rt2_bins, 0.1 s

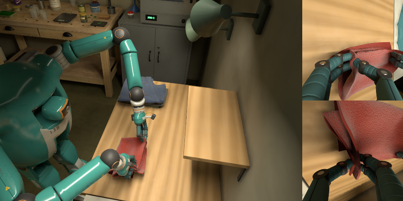R 501 -34 869, 17 44 -88, -19 89 41, 1, tips 0 -7 142, 12 11 146, -12 12 146. L 495 137 876, 27 -42 -87, -1 -90 43, 0, tips 0 8 143, 12 -9 145, -12 -8 145. Base. Camera 722 -550 1783, -20 72 -66, 96 29 3

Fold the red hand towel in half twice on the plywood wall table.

0 134 126 128 128 129 125 255 128 128 128 128 128 128 128 128 128 135 125 128 128 128 128 255 128 128 128 128 128 128 128 128 128 122 128 129
